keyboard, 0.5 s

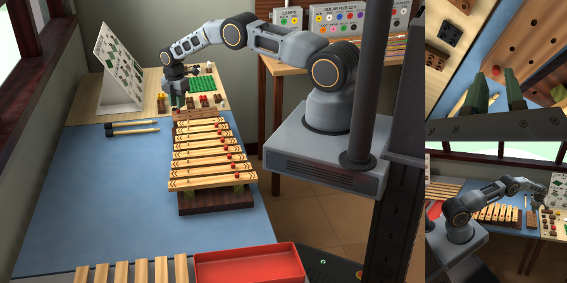R -170 726 1500, 1 100 0, 81 -1 -58, 26. Base. Camera 805, -3 52 86, 100 5 0

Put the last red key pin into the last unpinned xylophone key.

> f27 j1
